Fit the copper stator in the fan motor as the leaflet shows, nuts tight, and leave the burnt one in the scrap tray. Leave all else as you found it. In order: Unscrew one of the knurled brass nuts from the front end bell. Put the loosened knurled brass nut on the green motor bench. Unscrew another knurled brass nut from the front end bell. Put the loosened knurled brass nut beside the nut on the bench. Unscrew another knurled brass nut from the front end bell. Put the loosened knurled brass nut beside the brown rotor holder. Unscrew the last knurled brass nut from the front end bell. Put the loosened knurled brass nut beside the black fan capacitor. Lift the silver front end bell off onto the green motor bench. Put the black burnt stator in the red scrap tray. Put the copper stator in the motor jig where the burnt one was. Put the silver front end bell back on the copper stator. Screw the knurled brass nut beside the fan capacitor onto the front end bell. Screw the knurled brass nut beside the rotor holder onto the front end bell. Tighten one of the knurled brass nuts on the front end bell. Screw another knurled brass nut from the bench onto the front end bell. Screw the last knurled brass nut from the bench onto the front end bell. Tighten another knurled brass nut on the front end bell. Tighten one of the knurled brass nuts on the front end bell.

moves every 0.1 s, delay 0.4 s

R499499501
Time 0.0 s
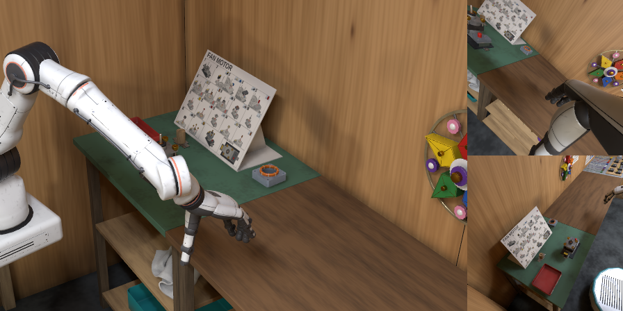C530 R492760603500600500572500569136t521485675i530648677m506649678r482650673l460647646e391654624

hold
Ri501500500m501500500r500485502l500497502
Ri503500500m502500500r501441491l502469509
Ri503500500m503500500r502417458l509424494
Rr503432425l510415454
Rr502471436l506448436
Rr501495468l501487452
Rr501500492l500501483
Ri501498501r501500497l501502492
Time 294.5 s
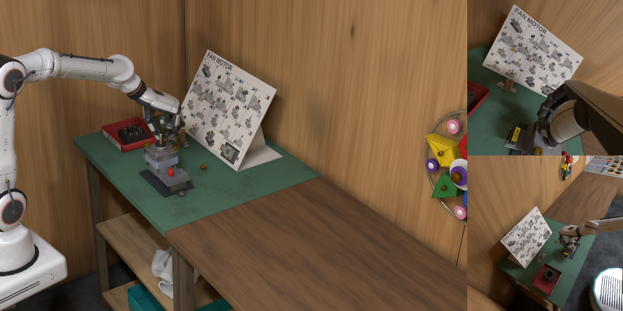C530 R450768759503600502594497534008t521552676i534581678m508581677r486557586l470557577e360676662

R499502497499520500500t509531487l500501499
R499502497499520501500
R499502496499520501500i496484493r499502499
R499502496499520501500
R499502496499520501500
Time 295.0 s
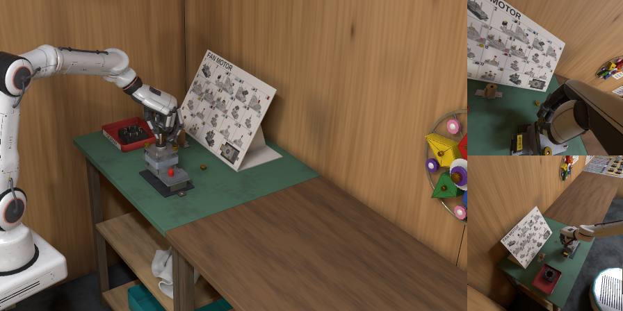C530 R450768759504600500600496498006t518553676i534580678m509582678r486559581l469559573e362678669

R498502496499520501500t510531487
R498503496499520501500
R500499498500497500500
Rt510528489m499482491
Rt504522491i498488496m499485492
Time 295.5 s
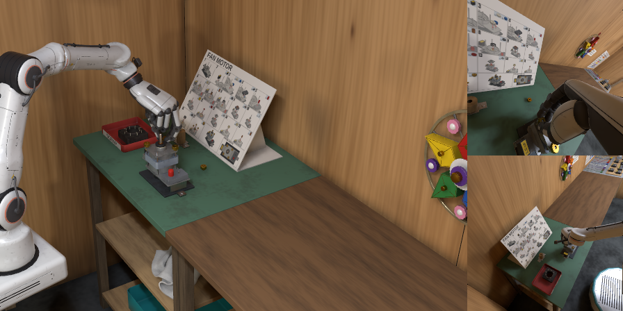C530 R450768759504600499593496463006t518554675i534580678m509583678r485561579l469559572e366681679

Rt503523490
Rt503524489i498488495
Rt503523490
Rt502513494i498496497m500492495r500499502l501499502
R499502500t501495501i500508501m501504499r500499506l501498505
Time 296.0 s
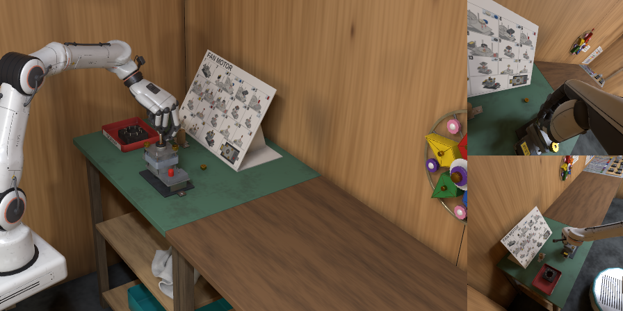C530 R450767759504600499591496459000t522561673i533576676m508579678r485561579l469559572e367682680

R499503500t500481503i501516502m501512500r501496510l502496508
R499503499t500478504i502517502m501513501r500498510l501497509
R499505499t500475504i500512501
R498507500500498501500t500479503i499504500m500503500r500500503
R499502500500492501500t500497500i499500500r500500502l500500502
R500499498500487501500t500504500m500499500
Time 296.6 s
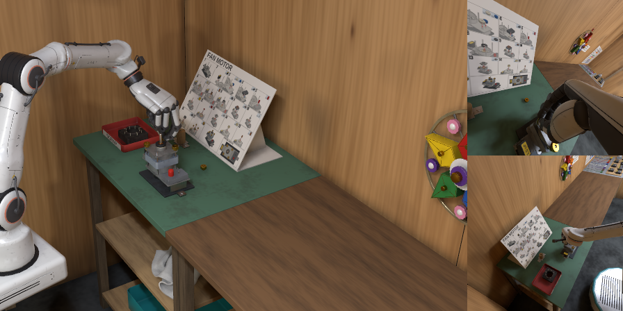C530 R450767759504600499591496458002t521560673i533582677m509584676r486559586l469557578e367682681

R500497498500484501500t500506500r500500501
R499498498500483500500
R500498498500484500500
R500499498501484500500
R500499498501483500500
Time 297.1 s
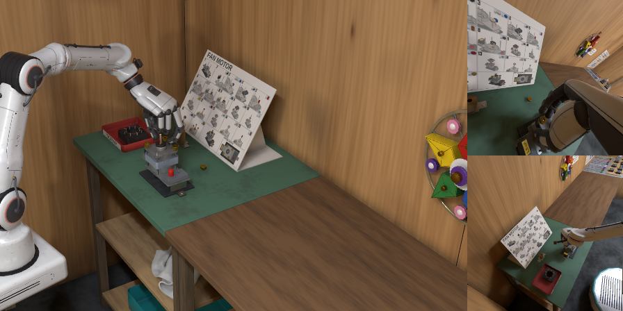C530 R450769759503600499595497468034t522537677i533593678m509593677r486557593l469555585e366681678

R499498498501484499500
R500498498501484500500
R499499498501484500500
R500499498501484500500
R500499499501483500500
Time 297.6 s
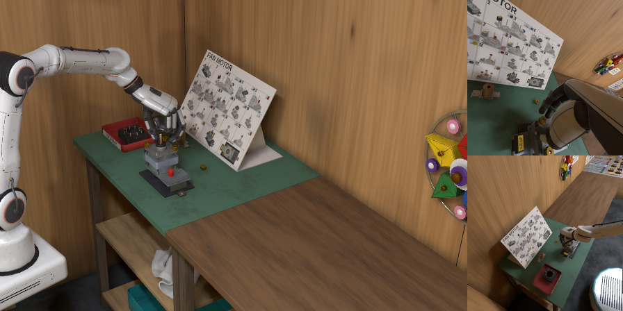C530 R450769759502600499600498500030t522541677i533593678m509592678r486557594l469555585e363678670

R500499499501484500500
R500500498501485500500
R500500498501491500500
hold
R500500499500500500500t499500500
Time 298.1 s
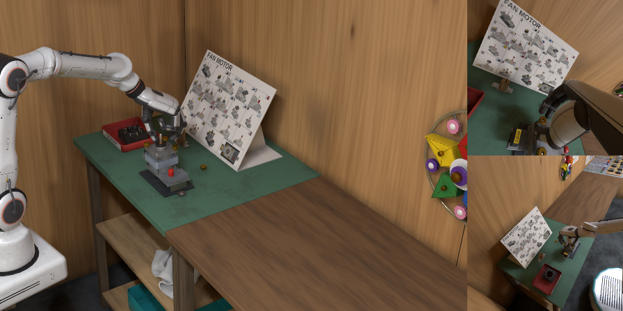C530 R450769759503600500595497530030t522541677i533593678m509592678r486557594l469555585e360676664

hold
hold
Rt499502500i500498500m500498500
Rt500505500i500496500m500496500
Rm500495500
Rt500505500i500496500m500495500
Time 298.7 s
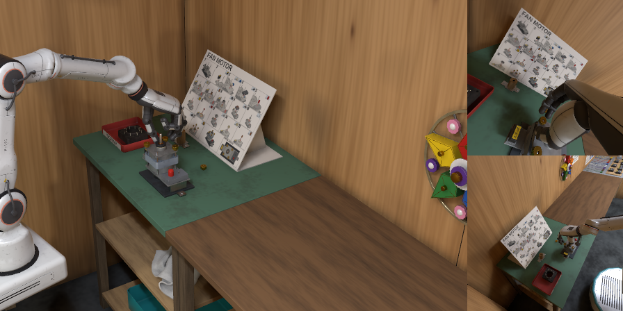C530 R450769759502600501590497544030t522541677i533593678m509592678r486557594l469555585e360676662

Rt500505500i500496500m500495500
Rt500505500i500496500m500495500
Rt500505500i500496500m500501500
Rt500505500i500496501
Rt500501499i500496500
Rt500502500i500499500m500499500
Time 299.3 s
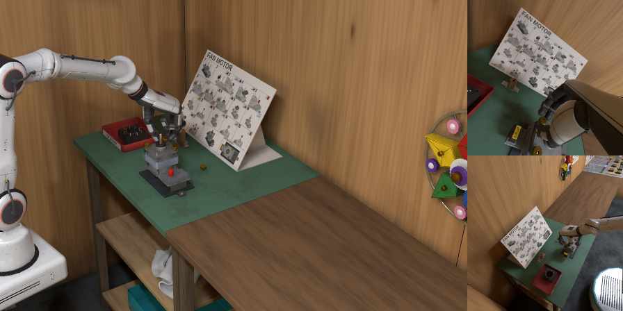C530 R450769759502600501590497544018t522547677i533587678m509586678r486557594l469555585e360676662

Rt501514495i499494497m499493497r500500498l501501498
Rt502526491i498489496m499488495r500500496l501501496
Rt503529489i498487495m499487494r500500496
Rt503530488i497486495m499486494r500500496l501501496
R501500499500501500500t504533486i497485494m499485493r500500496l501501496
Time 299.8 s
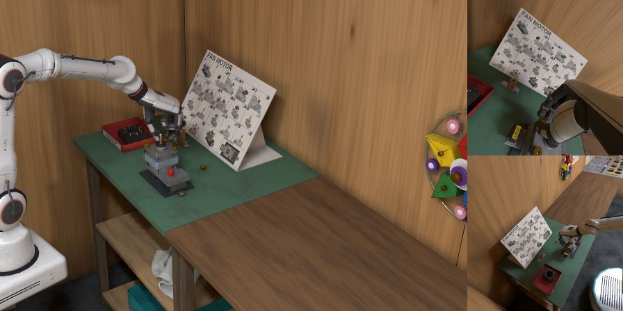C530 R450769759502600501590497544013t522550677i534583679m509587678r486557594l469555585e360676662

R501500499500508500500r500501496
R501500499500516499500r500501496l500501497
R501500499500519499500r500501496l500501497
R501501499500520500500
R501501498500520500500m500484493r499501496l500501497
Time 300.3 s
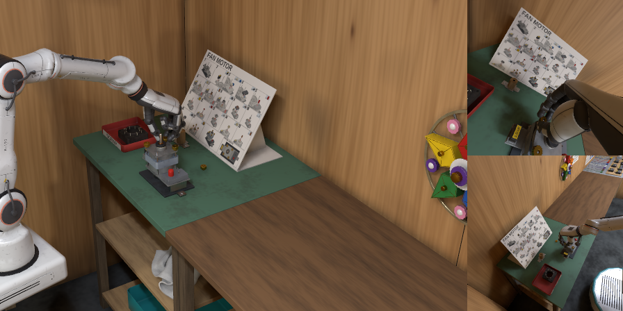C530 R450769759502600501590498543008t521553676i534581677m508584677r486557588l470557579e360676662

R501501498499520500500
R501501497499520500500t508532487i496488495m500482492r499502498l500501498
R500501497499520500500
R500501496499520500500
R500501495499520501500
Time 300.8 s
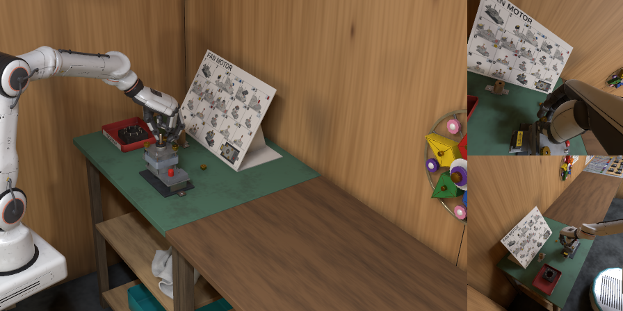C530 R449769759503600501599497512007t518554676i534579677m508586678r486559582l470558574e361677667

R500501494499516501500t509531487m498479491r500501499
R499501494499511500500
R500499498500497500500
Rt511530487
hold
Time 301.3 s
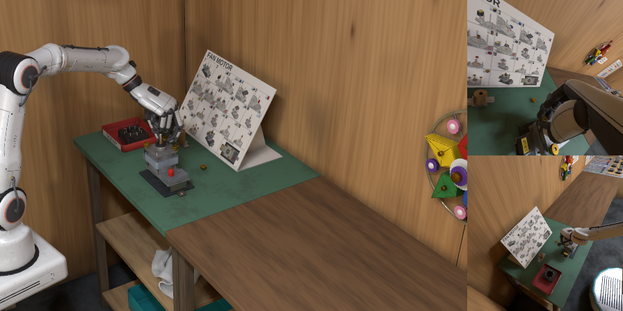C530 R450769760503600500597497477006t518555675i533577676m509588678r485560580l469559573e365680676

hold
hold
R501498497t507520493i498494498m501486494
Rt501505499i500498500m500497499
R501497497t500499500i500501500m500501500
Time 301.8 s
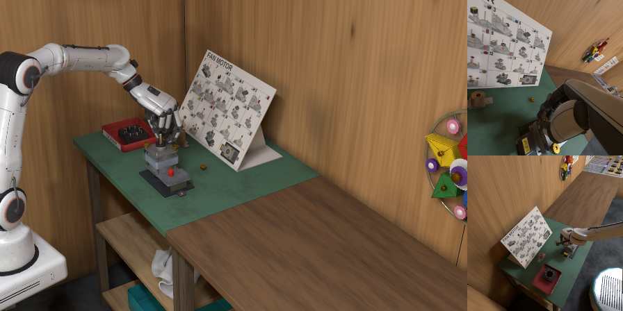C530 R449769760503600499597497475005t519556675i533577676m507587678r486561580l469559572e365680677

Rt500499500
R500496497t500499499i499502499m500501499
R500494497t500498500i499503500m500502500
R501487497t501491500i500509500m500506499r500499502l500499502
R503481497501501500500t501486501i500515501m501511500r500496505l501496504
R513481499501503500500t502488501i500514501m501507500r500497509l500499506
R526487500500505501500i500507501m501501500r500499506l501499504
R538499500500507501500m501496500r500500503
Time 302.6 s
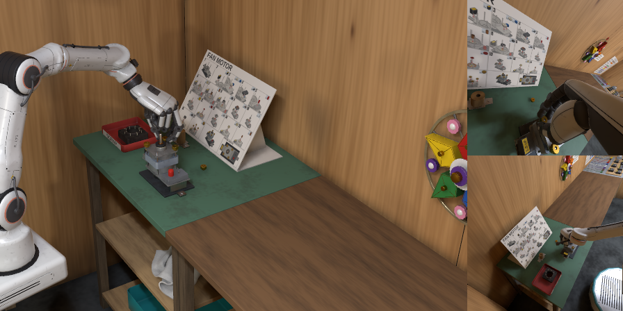C530 R450768760503600499597497475012t519553675i534581677m507590678r486561580l469559572e365680677

R544508500500508501500r500500503l501500502
R544515500500508501500l500500502
R542521500501508501500r500500503l500500502
R535530500501507500500r500500503l500500502
R525536500501505499500r500500503l501500502
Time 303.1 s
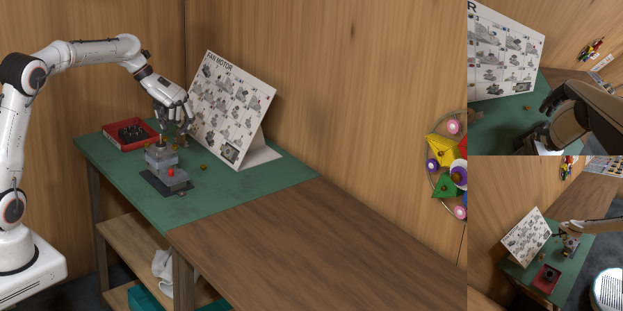C530 R460762760502600500595498468036t521539677i534596678m509597678r486557588l469557578e370683680

R514539500l501500502
R506536499501501499500l501500502
R501528499l500499502
R499520500
R499510500
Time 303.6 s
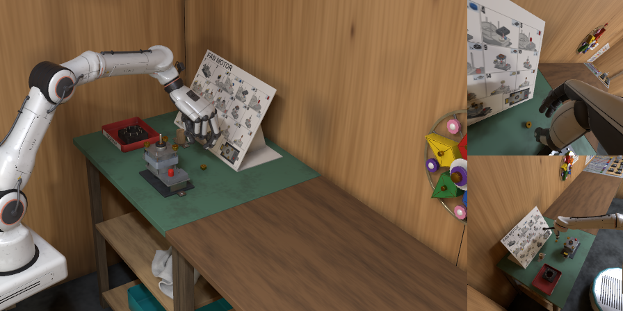C530 R480776760499600500590501456036t521538677i534595678m509595678r486557593l469557582e384694691

hold
Rl501500500
hold
R499500499t500503500i500498500m500497500
R498507501499499498500t500505500i500496500m500495500
